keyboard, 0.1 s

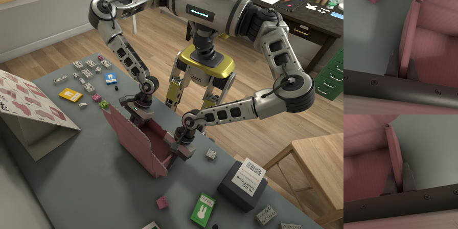R -136 661 435, -37 84 -39, -72 0 69, 9. L 21 676 295, -36 86 -37, -73 -1 69, 9. Base. Camera 699, 4 79 62, 100 -5 0

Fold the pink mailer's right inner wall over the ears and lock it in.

R> f1 x1 L> x3
